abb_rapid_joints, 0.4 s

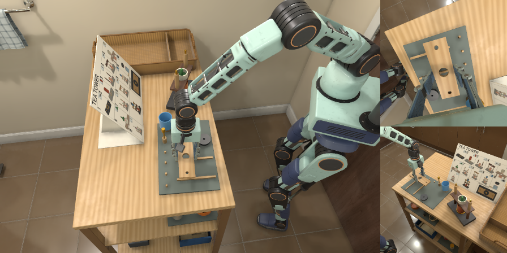R joints -43 54 -12 84 14 43 94, 496 334 91, 1 0 -100, 93 37 1, 57. Torso joints 441. Base. Camera 309 851 969, 19 -58 -79, -95 -31 0
MoveAbsJ [-43.5,53.7,-11.9,84.2,14.1,43.1,94.1], vmax, fine, tool0;
g_MoveTo 57.2;
Set_torso [440.8];
Set_base [0.0,0.0,0.0];

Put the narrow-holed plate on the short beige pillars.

MoveAbsJ [-39.4,42.9,-14.2,93.5,13.3,45.1,90.8], vmax, fine, tool0;
g_MoveTo 51.5;
